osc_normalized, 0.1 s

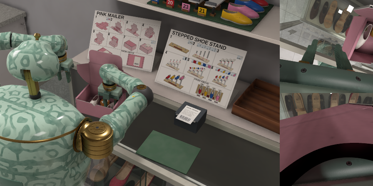R 537 -23 21, 0 -1 -100, 7 -100 1, 45. L 501 215 141, 9 0 -100, 6 -100 0, 40. Base. Camera -617 -700 1105, 73 33 -60, 42 -91 2

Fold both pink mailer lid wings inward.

[0.003, 0.000, 0.164, 0.000, 0.000, 0.000, 0.18, 0.000, 0.000, 0.000, 0.000, 0.000, 0.000, 0.27, 0.000, 0.000, 0.000]
